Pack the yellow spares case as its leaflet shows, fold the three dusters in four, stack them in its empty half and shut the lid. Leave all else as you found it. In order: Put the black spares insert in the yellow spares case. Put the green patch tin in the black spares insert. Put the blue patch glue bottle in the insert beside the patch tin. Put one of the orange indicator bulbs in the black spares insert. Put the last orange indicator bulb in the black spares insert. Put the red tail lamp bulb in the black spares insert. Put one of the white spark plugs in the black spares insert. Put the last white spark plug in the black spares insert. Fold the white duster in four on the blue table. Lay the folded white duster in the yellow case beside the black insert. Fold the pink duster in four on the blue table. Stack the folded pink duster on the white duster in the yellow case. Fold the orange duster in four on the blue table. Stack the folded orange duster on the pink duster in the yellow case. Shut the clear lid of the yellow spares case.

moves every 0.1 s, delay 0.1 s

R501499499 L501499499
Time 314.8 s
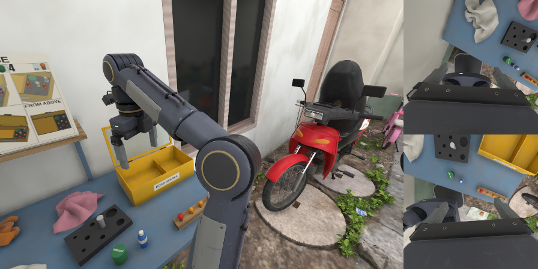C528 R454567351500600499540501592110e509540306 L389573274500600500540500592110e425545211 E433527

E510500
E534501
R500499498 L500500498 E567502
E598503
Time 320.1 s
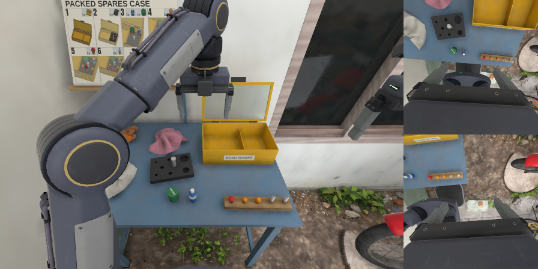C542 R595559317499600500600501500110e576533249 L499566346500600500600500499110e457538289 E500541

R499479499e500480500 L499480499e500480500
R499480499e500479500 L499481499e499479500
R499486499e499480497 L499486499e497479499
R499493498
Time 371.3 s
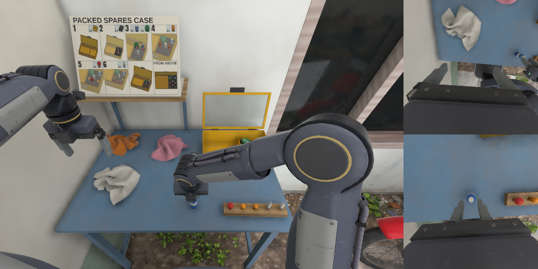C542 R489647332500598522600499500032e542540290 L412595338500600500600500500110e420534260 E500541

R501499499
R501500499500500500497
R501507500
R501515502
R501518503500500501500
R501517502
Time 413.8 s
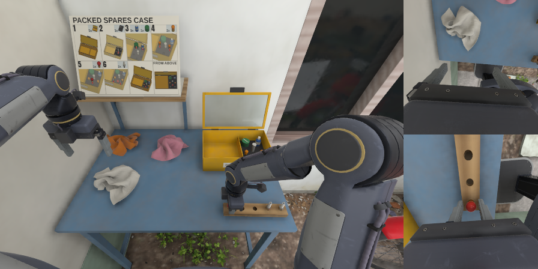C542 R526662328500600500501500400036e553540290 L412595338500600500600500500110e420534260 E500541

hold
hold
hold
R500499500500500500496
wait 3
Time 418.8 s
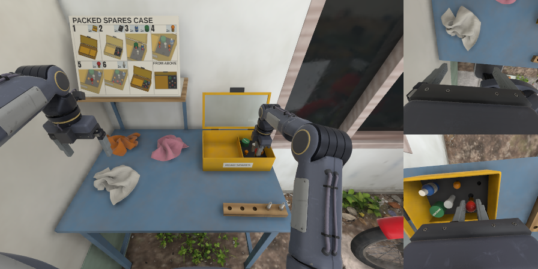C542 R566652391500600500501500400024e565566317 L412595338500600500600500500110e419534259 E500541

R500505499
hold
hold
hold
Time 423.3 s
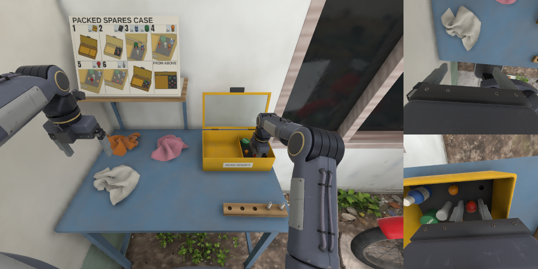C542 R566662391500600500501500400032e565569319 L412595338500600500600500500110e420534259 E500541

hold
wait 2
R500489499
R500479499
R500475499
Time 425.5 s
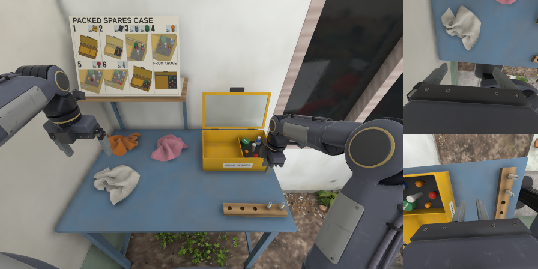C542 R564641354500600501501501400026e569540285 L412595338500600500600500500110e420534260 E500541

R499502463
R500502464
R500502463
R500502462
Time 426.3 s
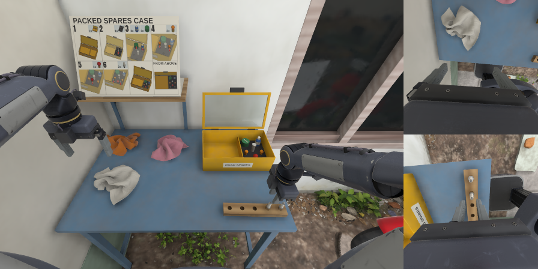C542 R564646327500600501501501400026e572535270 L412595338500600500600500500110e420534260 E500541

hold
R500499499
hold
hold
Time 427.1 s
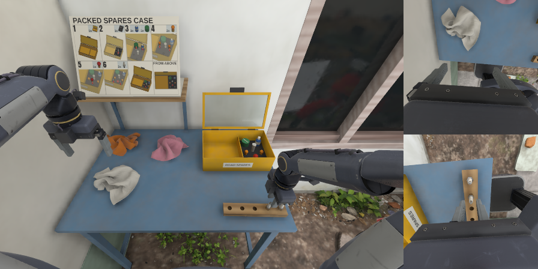C542 R564650327500600500501500400026e572536272 L412595338500600500600500500110e420534260 E500541

R500510499
R500511499
R500511499
R500510499
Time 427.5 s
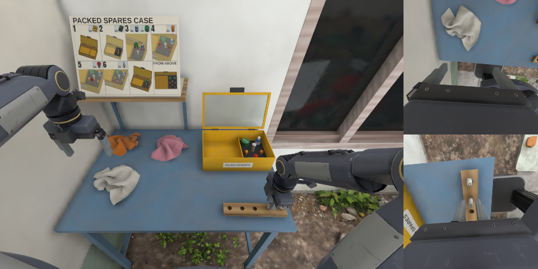C542 R564655327500600500501500400023e571537277 L412595338500600500600500500110e420534260 E500541

R500507499
R500504499
R500502499499500500500
hold
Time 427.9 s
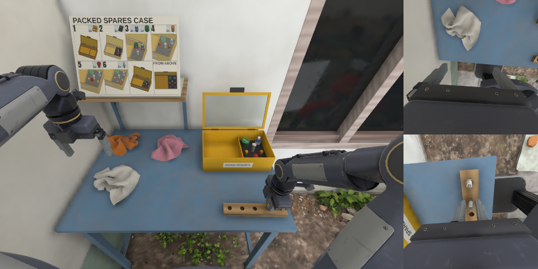C542 R564658327500600500501500400023e571538279 L412595338500600500600500500110e420534260 E500541

hold
hold
R500499499501500500493
hold
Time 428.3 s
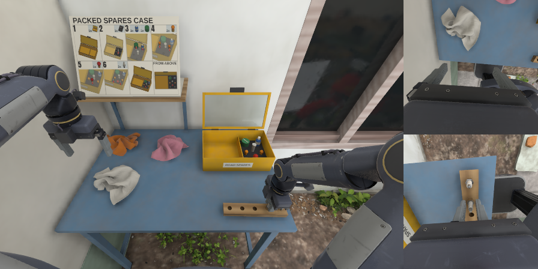C542 R564658327500600500501500400023e571538279 L412595338500600500600500500110e420534260 E500541

hold
R500500500500500500493
hold
R500500499500500500496
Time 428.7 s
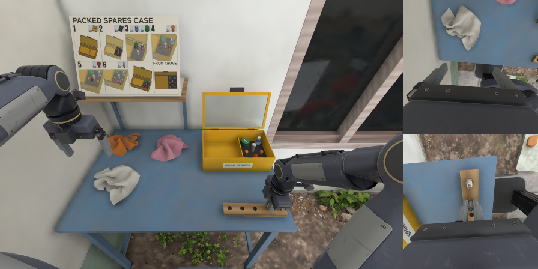C542 R563658327500600500501500400011e571538279 L412595338500600500600500500110e420534260 E500541

hold
R500500499500500500497
R500499499500500500497
R500499499500500500497
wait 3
R500500499500500500497
hold
hold
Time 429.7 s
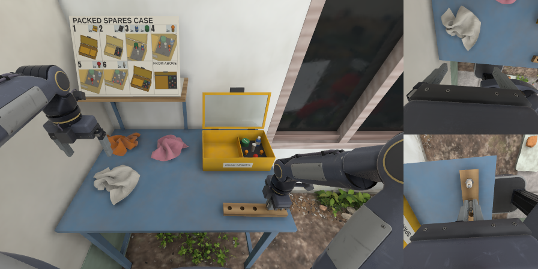C542 R563658327500600500501500400009e571538279 L412595338500600500600500500110e420534260 E500541

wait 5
R501494500
R501487500500500501500
R500484499
R500483501
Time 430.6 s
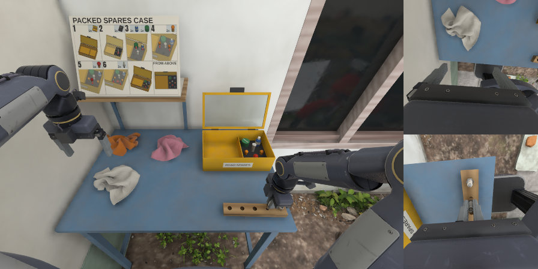C542 R564654327500600500500500400009e571537275 L412595338500600500600500500110e419534260 E500541

R499476512
R498468522
R497465526
R497467527
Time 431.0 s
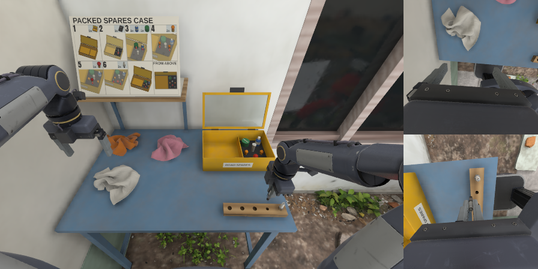C542 R563641335500600500501500400009e571536273 L412595338500600500600500500110e420534260 E500541

R497477530e499504513
R497489532
R496493533
R495493533501500500500
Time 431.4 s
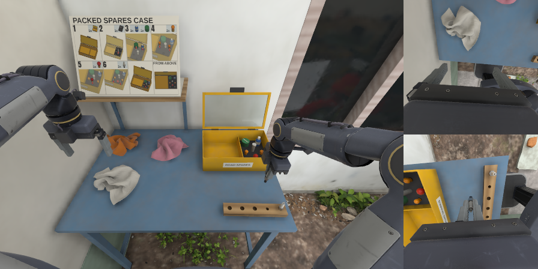C542 R561634349499600499501499400009e570538281 L412595338500600500600500500110e419534260 E500541

R495493533
R496493533
R496493533
R496493533
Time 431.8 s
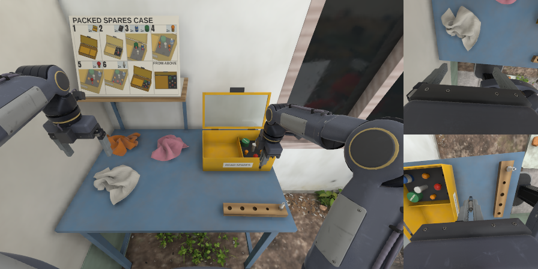C542 R559631364499600500501500400009e566543292 L412595338500600500600500500110e420534260 E500541

R496497532
R496502532
R495504531
R495505529
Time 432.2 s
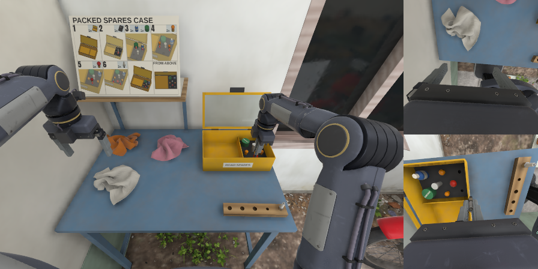C542 R557632379499600500501500400009e563550303 L412595338500600500600500500110e420534260 E500541

R498510518
R500516507
R501519501
R500519500
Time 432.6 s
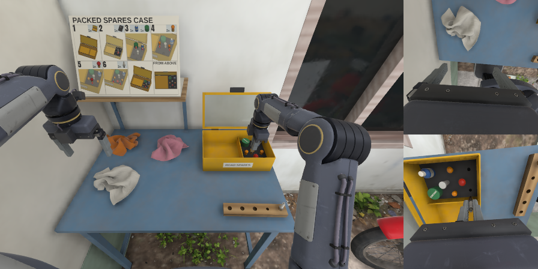C542 R557638384499600500501500400009e561555309 L412595338500600500600500500110e420534260 E500541

R500517500
R500513499
R500510499
R500510499
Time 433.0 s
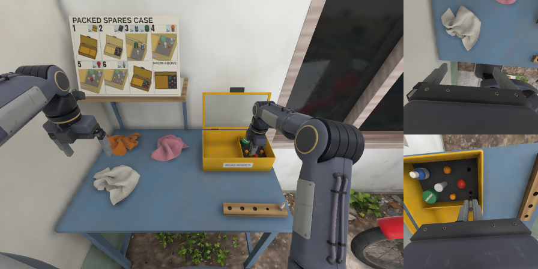C542 R557645384499600500501500400009e561557311 L412595338500600500600500500110e420534260 E500541

R501511499
R501511498
R500508499
R500504499
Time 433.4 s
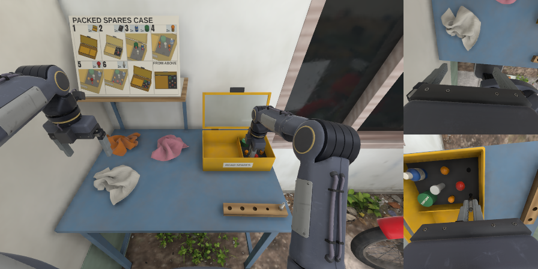C542 R557650384499600500501500400009e561559312 L412595338500600500600500500110e420534260 E500541

hold
R500500499
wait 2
R501499499
R501500499
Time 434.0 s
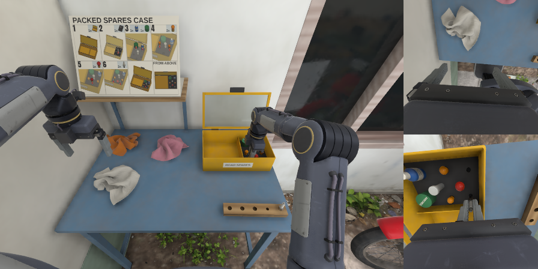C542 R557650384500600500501500400009e561559312 L412595338500600500600500500110e420534260 E500541

R502501499
R501502499
R501503499500500499500
R500503499
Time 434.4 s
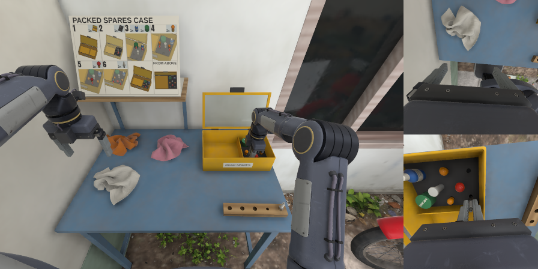C542 R557651384500600500501500400009e561559313 L412595338500600500600500500110e420534260 E500541

R500504499
R501505499
R501505499
R500504499
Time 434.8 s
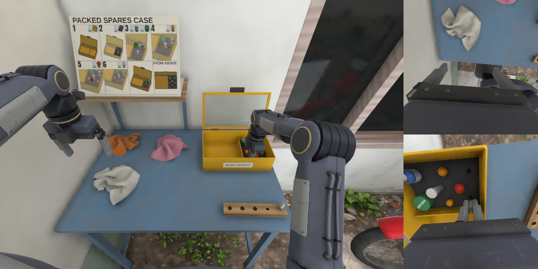C542 R557654384500600500501500400009e561560313 L412595338500600500600500500110e420534260 E500541

R500502499
hold
hold
R500501499
R500503499
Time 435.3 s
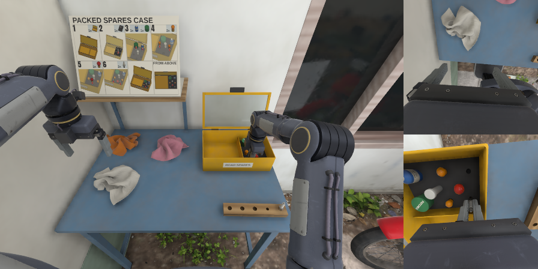C542 R557655384500600500501500400009e561561314 L412595338500600500600500500110e420534260 E500541

R500503499
R500503499
R500504499
R501504499
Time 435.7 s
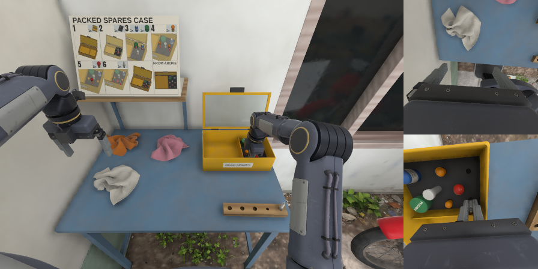C542 R557656384500600500501500400009e561561314 L412595338500600500600500500110e420534260 E500541

R501503499
R500503499
hold
hold
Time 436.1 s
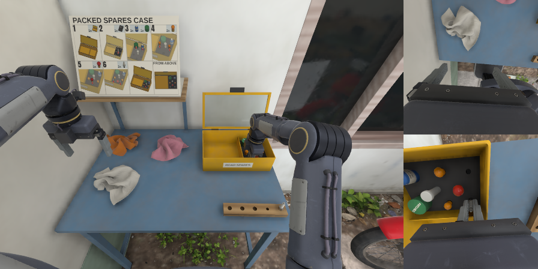C542 R557657384500600500501500400009e561562315 L412595338500600500600500500110e420534260 E500541

R500501499500500501506
R500500499
R500499499500500500500
hold
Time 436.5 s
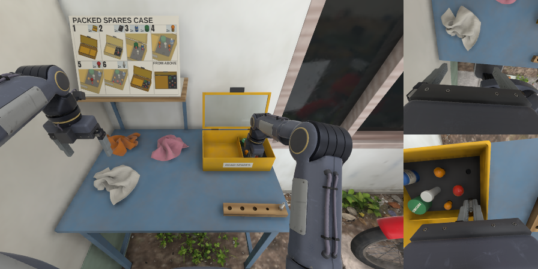C542 R557657384500600500501500400009e561562314 L412595338500600500600500500110e420534260 E500541

hold
hold
hold
R500491499
R500482499
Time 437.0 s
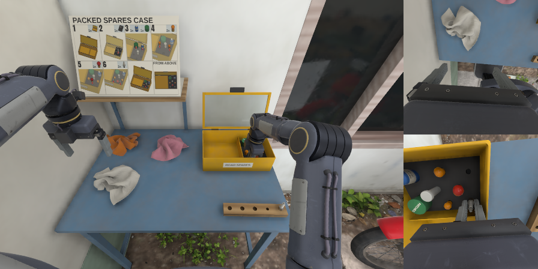C542 R557656384500600500501500400015e561561314 L412595338500600500600500500110e420534259 E500541

R500479499
R500478499
R502474497
R504470492500500500504
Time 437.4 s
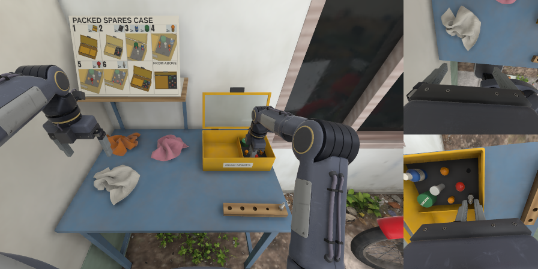C542 R557646384500600500501500400015e561557311 L412595338500600500600500500110e420534259 E500541

R508479477e511482480
R513490463500500500509
R515496458
R515497457
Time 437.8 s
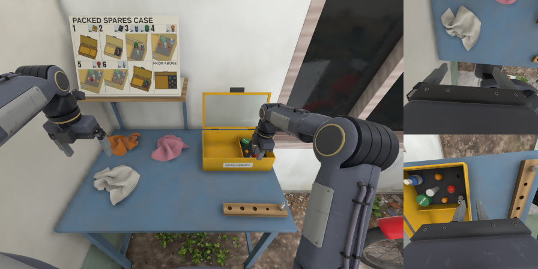C542 R562640370500600501501501400024e566548299 L412595338500600500600500500110e419534260 E500541

R514499457
R514501456
R514502456
R514502457
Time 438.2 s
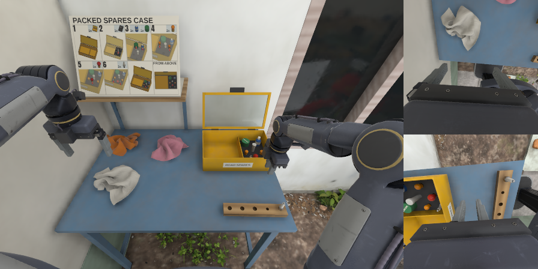C542 R568641351500600501501501400024e571540284 L412595338500600500600500500110e420534260 E500541

R514503457
R514503456
R514502456
R513504459
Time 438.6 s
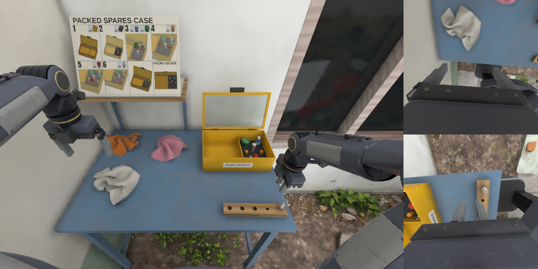C542 R574642332500600501500501400024e574536269 L412595338500600500600500500110e420534260 E500541

R508513476
R503521491
R500516498
hold
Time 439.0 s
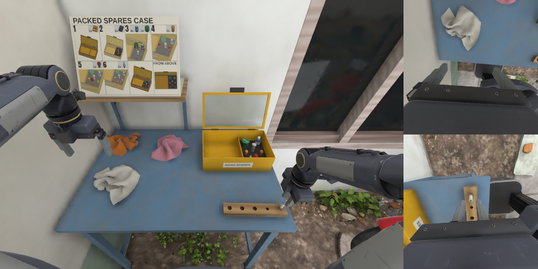C542 R576649326500600500500500400024e575536269 L412595338500600500600500500110e419534260 E500541

hold
hold
R500502500
R500505500
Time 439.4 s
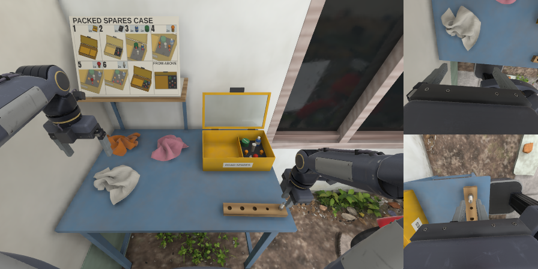C542 R576649326500600500501500400024e575536269 L412595338500600500600500500110e419534260 E500541

R500508499
R499509499
R499510499
R500511499500499500497
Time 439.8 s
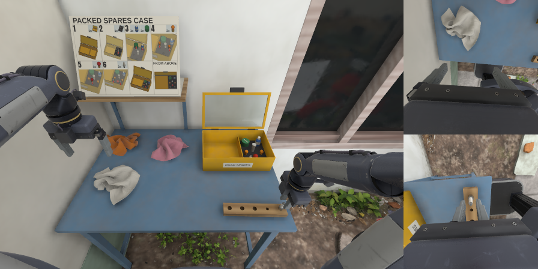C542 R576653326500600500501500400024e575537273 L412595338500600500600500500110e420534260 E500541

R500511499
R500510499
R500508499
R500505499
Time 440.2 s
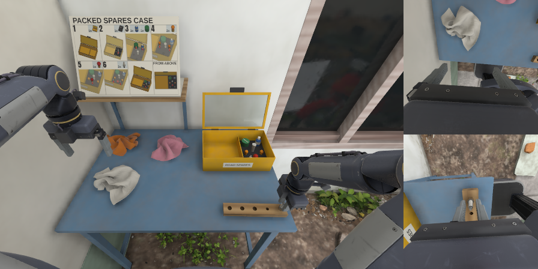C542 R576658326500600500501500400021e575538277 L412595338500600500600500500110e419534260 E500541

hold
hold
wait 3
R500500500500500500493
hold
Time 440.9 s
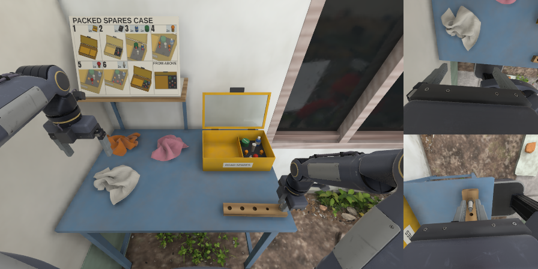C542 R576658326500600500501500400021e575539277 L412595338500600500600500500110e419534260 E500541

hold
R500499499
R500499499500500500495
hold
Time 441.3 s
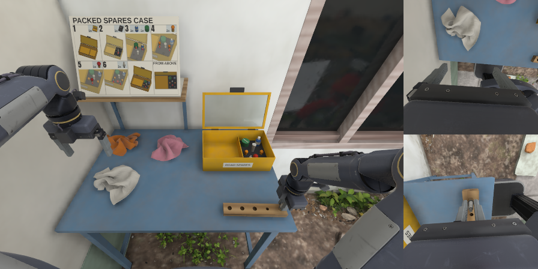C542 R576658326500600500501500400010e575539277 L412595338500600500600500500110e419534260 E500541

R500499499500500500497
hold
R500499499500500500497
R500500499500500500497
R500500499500500500497
R500499499500500500497
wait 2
R500493499
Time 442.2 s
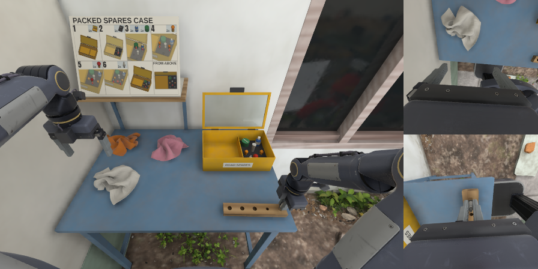C542 R576658326500600499501499400009e575539277 L412595338500600500600500500110e419534260 E500541

R500487499501501501500
R500485500
R501484501
R500480508
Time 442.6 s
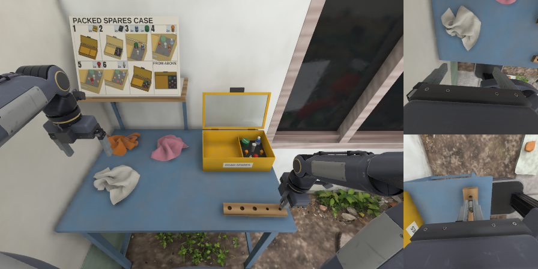C542 R576652327499600500500500400009e575537272 L412595338500600500600500500110e419534260 E500541

R499477515
R499476518
R500477518
R500476519
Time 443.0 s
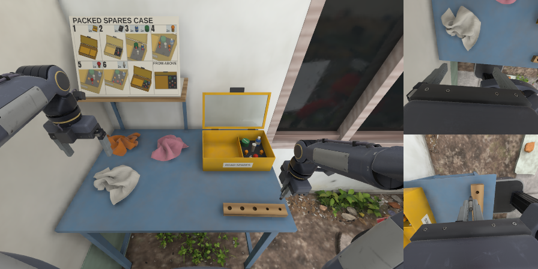C542 R576642334499600500500500400009e575536271 L412595338500600500600500500110e420534260 E500541

R500478520
R499484525
R499490530
R500493532
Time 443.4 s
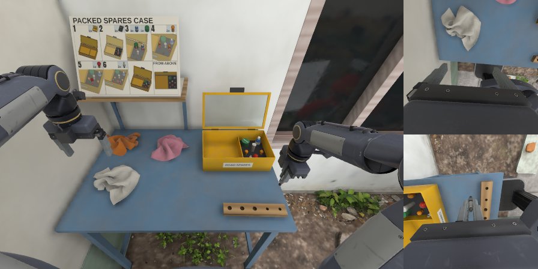C542 R575635346499600500501500400009e573538277 L412595338500600500600500500110e419534260 E500541

R500493532
R500493533
R500493533
R499493533
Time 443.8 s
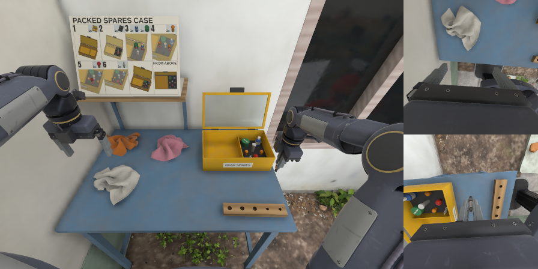C542 R576632361499600500501500400009e571542288 L412595338500600500600500500110e419534260 E500541

R499494533
R500497532
R500501531
R499503530
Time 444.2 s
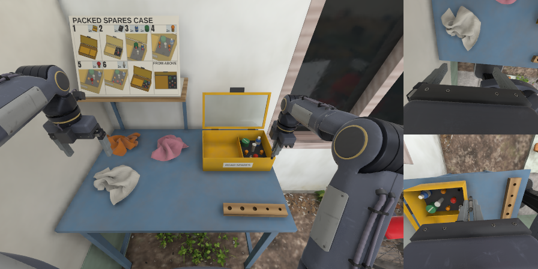C542 R575631375499600500501500400009e569550300 L412595338500600500600500500110e419534260 E500541

R500505528
R500511517
R500517506
R500519501
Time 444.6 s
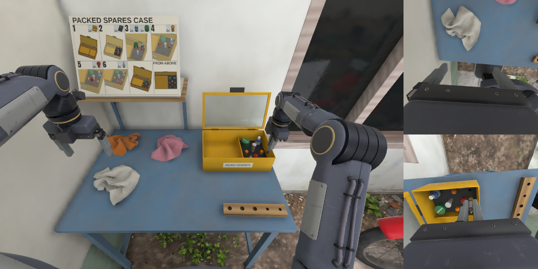C542 R575636383499600500501500400009e568556308 L412595338500600500600500500110e419534259 E500541

R500520500
R500516500e503507505
R500512500e504505504
R500511499e502504504
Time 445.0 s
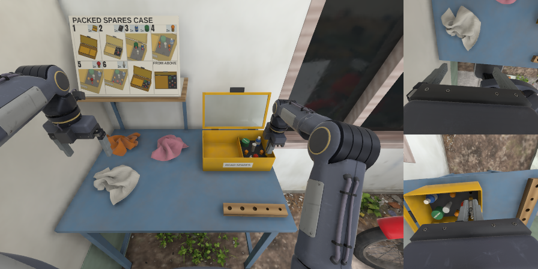C542 R575643384499600500501500400009e569559310 L412595338500600500600500500110e419534259 E500541

R500511499e500504504
R500511499e500505503
R500510499
R500507499
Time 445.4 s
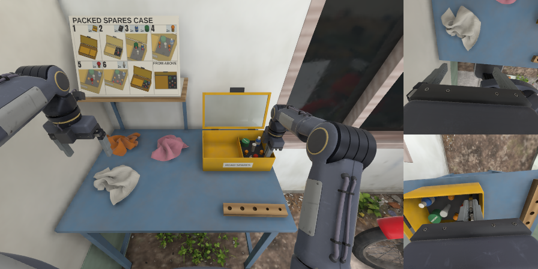C542 R575649384499600500501500400009e569560311 L412595338500600500600500500110e419534260 E500541

R500504499
hold
R500500499
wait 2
R500500499500500499500
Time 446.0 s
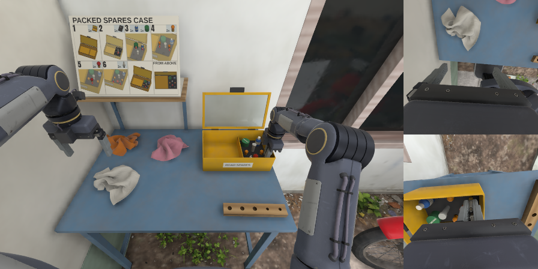C542 R575650384499600500501500400009e569561311 L412595338500600500600500500110e419534260 E500541

hold
R500501499
R501501499
R501503499
